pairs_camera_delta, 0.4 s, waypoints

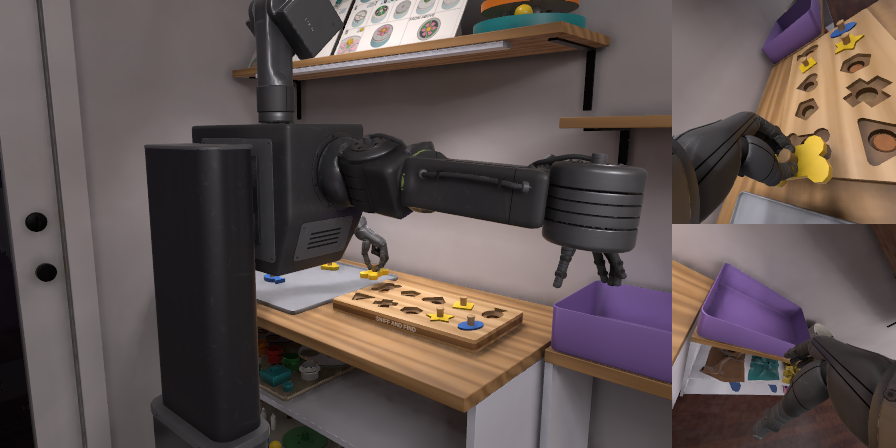R 429 98 915, 1 98 18, 97 -5 23, 81, tips 13 -10 103, 18 89 104, 3 90 105, -11 90 102, -24 88 86. L 111 122 1513, 1 98 17, -99 -2 16, 9, tips 13 -28 104, 20 -49 106, 5 -49 105, -9 -36 47, -18 -35 43. Base. Camera 480, -1 -98 -18

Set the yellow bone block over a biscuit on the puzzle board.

R: position x=-1 y=+0 z=+0 | L: position x=+32 y=+23 z=-17 rotation rx=+0.4 ry=+12.4 rz=+1.9 grip=-9 thumb thumb_x=+1 thumb_y=-10 thumb_z=-3 index index_x=-1 index_y=+6 index_z=-2 middle middle_x=+0 middle_y=+5 middle_z=-2 ring ring_x=+1 ring_y=+1 ring_z=+0 little little_x=+0 little_y=+0 little_z=+0 | base forward=-1 left=+0 turn_left=+0.0
